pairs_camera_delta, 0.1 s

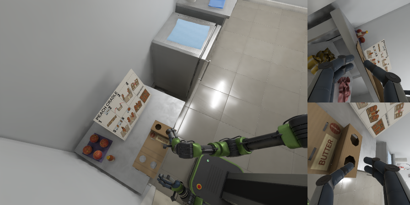R 108 207 950, -24 -45 86, 2 -89 -46, 23, tips 0 -21 145, 12 20 147, -12 20 147. L 45 485 920, -88 -40 24, 18 -76 -62, 22, tips 0 20 145, 12 -19 146, -12 -19 147. Base. Camera 1036, -4 -44 -90

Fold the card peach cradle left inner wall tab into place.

R: position x=-12 y=-6 z=+8 rotation rx=-16.2 ry=+2.3 rz=+14.7 grip=-1 index index_x=+0 index_y=+0 index_z=+0 middle middle_x=+0 middle_y=+0 middle_z=+0 | L: position x=+0 y=+0 z=+0 rotation rx=-0.1 ry=-0.1 rz=-0.1 grip=+1 thumb thumb_x=+0 thumb_y=+0 thumb_z=+0 index index_x=+0 index_y=+0 index_z=+0 middle middle_x=+0 middle_y=+0 middle_z=+0 | base forward=+0 left=+0 turn_left=+0.0
